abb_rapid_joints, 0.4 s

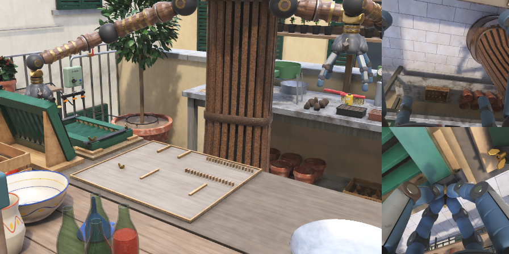R joints 90 69 -96 60 74 -75 63, 463 -870 108, 0 0 -100, 2 -100 0, 10, tips 0 -14 179, 15 0 178, 0 15 179, -14 -1 179. L joints 105 82 -83 130 88 -101 154, 395 548 405, 0 0 -100, 63 -77 0, 195, tips 0 110 179, 110 0 179, 0 -110 179, -110 0 179. Torso joints 554. Base. Camera 2086 582 728, -89 -35 -31, -37 93 1
T_ROB_R: MoveAbsJ [89.7,69.2,-95.7,60.2,74.4,-75.0,62.6], vmax, fine, tool0;
T_ROB_R: g_MoveTo 9.7;
T_ROB_R: Set_thumb [0.0,-14.4,178.6];
T_ROB_R: Set_index [15.1,-0.3,178.1];
T_ROB_R: Set_middle [0.0,14.9,179.0];
T_ROB_R: Set_ring [-14.3,-1.1,178.6];
T_ROB_L: MoveAbsJ [104.7,81.6,-82.8,130.1,88.0,-101.0,154.0], vmax, fine, tool0;
T_ROB_L: g_MoveTo 195.4;
T_ROB_L: Set_thumb [0.0,109.7,178.8];
T_ROB_L: Set_index [109.8,0.0,178.8];
T_ROB_L: Set_middle [0.0,-109.7,178.8];
T_ROB_L: Set_ring [-109.8,0.0,178.8];
Set_torso [553.5];
Set_base [0.0,0.0,0.0];

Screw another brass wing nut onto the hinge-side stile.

T_ROB_R: MoveAbsJ [89.2,68.2,-95.7,59.1,73.7,-74.1,62.3], vmax, fine, tool0;
T_ROB_R: g_MoveTo 0.0;
T_ROB_R: Set_thumb [0.5,-10.2,176.5];
T_ROB_R: Set_index [9.3,-0.7,174.9];
T_ROB_R: Set_middle [-0.1,8.9,176.0];
T_ROB_R: Set_ring [-9.8,-0.8,176.2];
